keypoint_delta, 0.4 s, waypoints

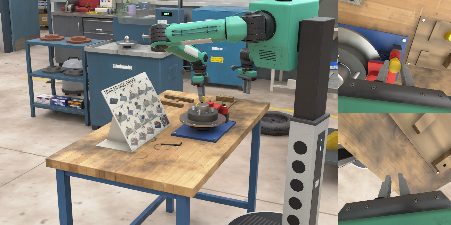R 435 699 2584, 1 100 -2, -55 2 84, 19. L 175 682 2397, 10 99 -4, 41 0 91, 29. Base. Camera 806, 0 30 95, 100 0 0

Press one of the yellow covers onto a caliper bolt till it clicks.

R501500501499499499499499499 L509517497468501481491501533 B500500500
